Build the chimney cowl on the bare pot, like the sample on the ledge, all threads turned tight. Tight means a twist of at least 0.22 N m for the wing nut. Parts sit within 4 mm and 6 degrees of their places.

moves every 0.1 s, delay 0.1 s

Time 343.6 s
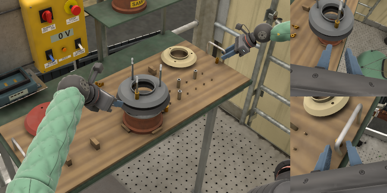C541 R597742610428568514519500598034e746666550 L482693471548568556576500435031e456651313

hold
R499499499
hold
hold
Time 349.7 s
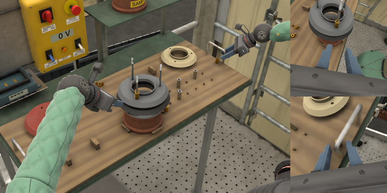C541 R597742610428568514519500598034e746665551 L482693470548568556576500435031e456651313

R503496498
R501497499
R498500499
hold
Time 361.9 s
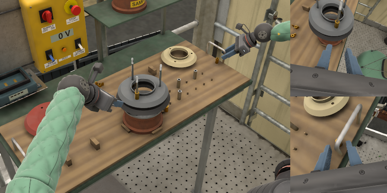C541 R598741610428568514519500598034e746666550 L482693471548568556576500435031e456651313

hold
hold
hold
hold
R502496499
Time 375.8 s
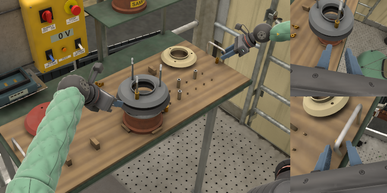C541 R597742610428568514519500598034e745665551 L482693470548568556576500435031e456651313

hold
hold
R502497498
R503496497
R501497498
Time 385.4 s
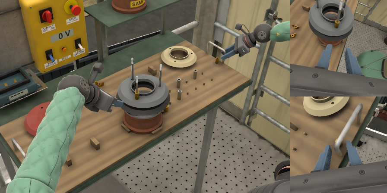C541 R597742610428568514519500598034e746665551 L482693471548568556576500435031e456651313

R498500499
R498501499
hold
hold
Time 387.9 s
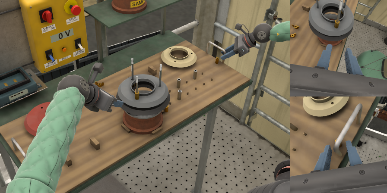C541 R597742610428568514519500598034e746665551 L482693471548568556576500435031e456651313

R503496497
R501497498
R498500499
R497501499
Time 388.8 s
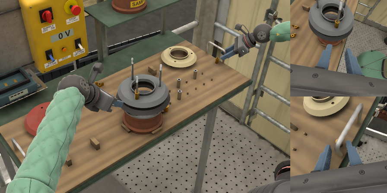C541 R597742610428568514519500598034e745665551 L482693470548568556576500435031e456651313

R503495499
R502497499
R499500499
R498501499
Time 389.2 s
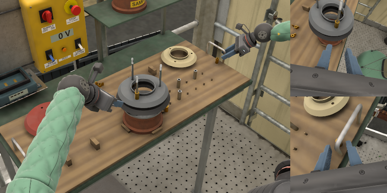C541 R597742610428568514519500598034e746665550 L482693470548568556576500435031e456651313

hold
hold
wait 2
R502496499
R503495499
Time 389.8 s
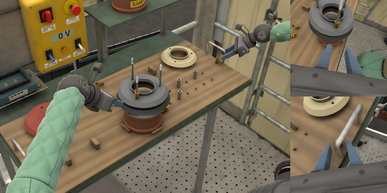C541 R597742610428568514519500598034e746665551 L482693470548568556576500435031e456651313

R501498499
R498501499
hold
hold
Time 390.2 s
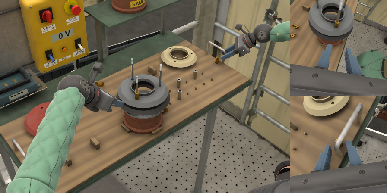C541 R597742610428568514519500598034e746665551 L482693470548568556576500435031e456651313

R500498499
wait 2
R502496499
R503495499
R501497500
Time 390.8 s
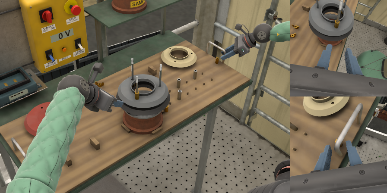C541 R597742610428568514519500598034e746665551 L482693471548568556576500435031e456651313

R498500500
R498501500
hold
hold
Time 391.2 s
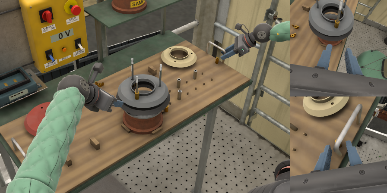C541 R597742611428568514519500598034e745666551 L482693471548568556576500435031e456651313

hold
hold
R502496498
R503495497
R501498497
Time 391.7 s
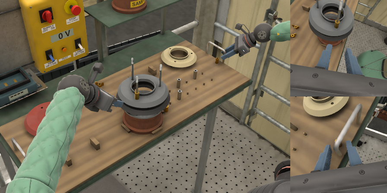C541 R597742610428568514519500598034e746666551 L482693471548568556576500435031e456651313

R498501499
hold
R499499499
hold
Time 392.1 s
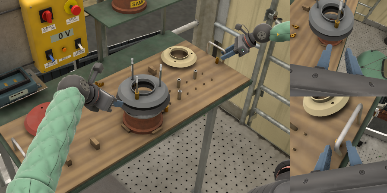C541 R597742610428568514519500598034e746666551 L482693471548568556576500435031e456651313

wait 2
R500498499
R501497499
R503496498
R502496498
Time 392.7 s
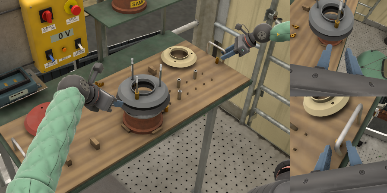C541 R597742610428568514519500598034e746666551 L482693471548568556576500435031e456651313

R499499499
hold
R499500500
hold
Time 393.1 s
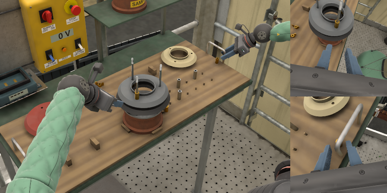C541 R597742610428568514519500598034e746666551 L482693471548568556576500435031e456651313

hold
hold
R502497499
R503496499
R501497499
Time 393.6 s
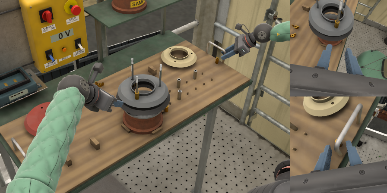C541 R597742610428568514519500598034e746666551 L482693471548568556576500435031e456651313

R498500499
hold
hold
hold
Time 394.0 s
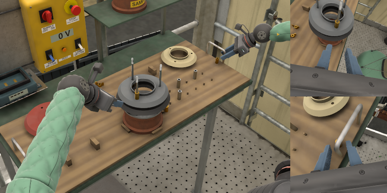C541 R597742610428568514519500598034e746666551 L482693471548568556576500435031e456651313

R500498499
hold
R502497498
R503496498
R501497498
R498500499
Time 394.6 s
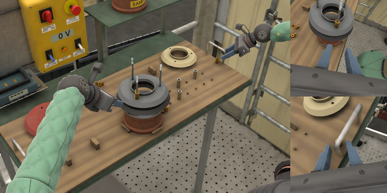C541 R597742610428568514519500598034e746666550 L482693471548568556576500435031e456651313

hold
hold
hold
hold
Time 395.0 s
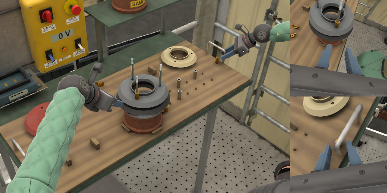C541 R597742610428568514519500598034e746666551 L482693471548568556576500435031e456651313

hold
R502497499
R503496499
R501497500
R498500500
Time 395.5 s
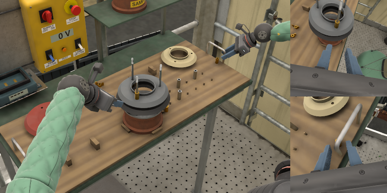C541 R598742610428568514519500598034e746666550 L482693471548568556576500435031e456651313

hold
hold
hold
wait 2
R502497498
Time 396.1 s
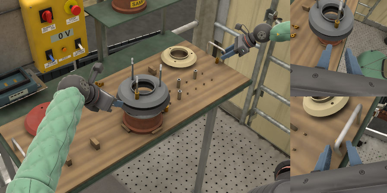C541 R597742610428568514519500598034e746666551 L482693470548568556576500435031e456651313

R503496497
R501497498
R498500499e492497505
Re490497506
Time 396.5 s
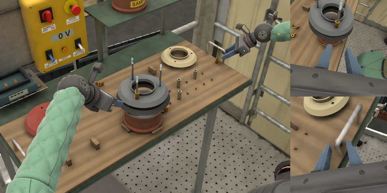C541 R598742610428568514519500598034e746666550 L482693471548568556576500435031e456651313

hold
R500499499
hold
hold
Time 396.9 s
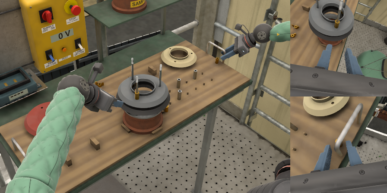C541 R597742610428568514519500598034e746665551 L482693471548568556576500435031e456651313

R502496498
R503495498
R501497499
R498500499
R498501499
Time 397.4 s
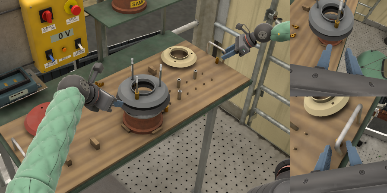C541 R598741610428568514519500598034e746665550 L482693470548568556576500435031e456651313

hold
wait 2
R500498499
R500498499
R502496499
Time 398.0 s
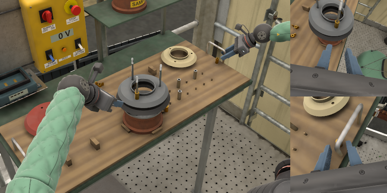C541 R597742610428568514519500598034e746665551 L482693470548568556576500435031e456651313

R503495499
R501498499
R498501499
hold
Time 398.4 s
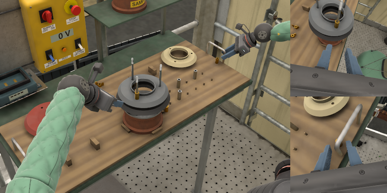C541 R597742610428568514519500598034e746665550 L482693470548568556576500435031e456651313

hold
hold
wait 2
R502497499
R503496499
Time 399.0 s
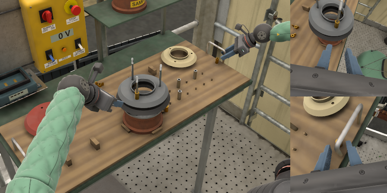C541 R597742610428568514519500598034e746665551 L482693470548568556576500435031e456651313

R501497500
R498500500
hold
hold
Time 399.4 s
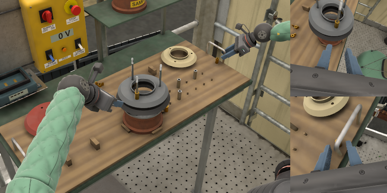C541 R597742610428568514519500598034e746665551 L482693470548568556576500435031e456651313

hold
hold
hold
R502497499
R503496499
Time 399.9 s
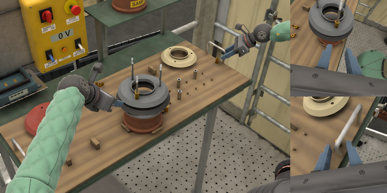C541 R597742610428568514519500598034e746665551 L482693470548568556576500435031e456651313

R501497499
R498500499
hold
hold
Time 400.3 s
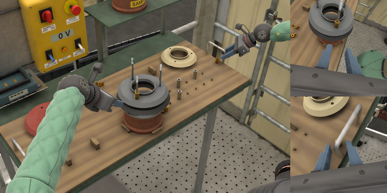C541 R597742610428568514519500598034e746666551 L482693470548568556576500435031e456651313

hold
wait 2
R502497498
R502496497
R501497498
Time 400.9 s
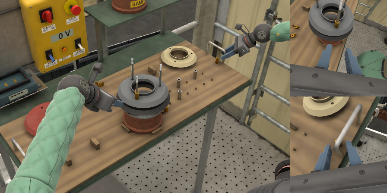C541 R597742610428568514519500598034e746666551 L482693470548568556576500435031e456651313

R498500499
R498501499
hold
hold
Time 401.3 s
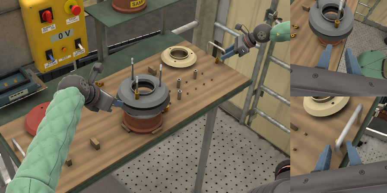C541 R597742610428568514519500598034e746666551 L482693470548568556576500435031e456651313

hold
hold
R502496499
R503495499
R501498500
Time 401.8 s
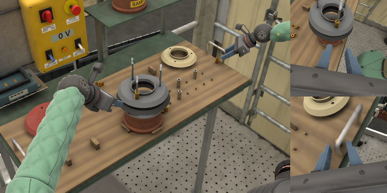C541 R597742610428568514519500598034e746666551 L482693471548568556576500435031e456651313

R498501500
hold
hold
hold
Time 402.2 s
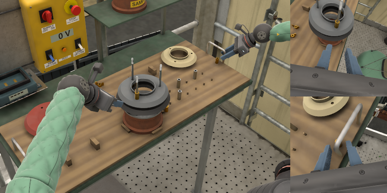C541 R597742610428568514519500598034e746666551 L482693471548568556576500435031e456651313

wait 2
R502496498
R503495498
R501497498
R498501499
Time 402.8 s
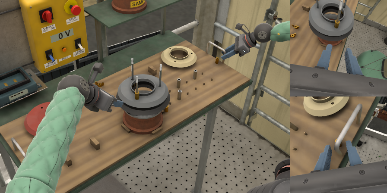C541 R597742610428568514519500598034e746666550 L482693471548568556576500435031e456651313

hold
hold
R500498499
hold
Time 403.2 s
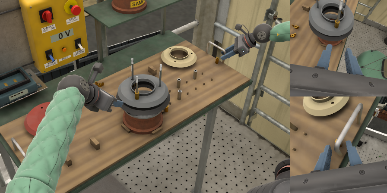C541 R597742610428568514519500598034e746666551 L482693471548568556576500435031e456651313

hold
R502496499
R503495498
R501497498
R498500499
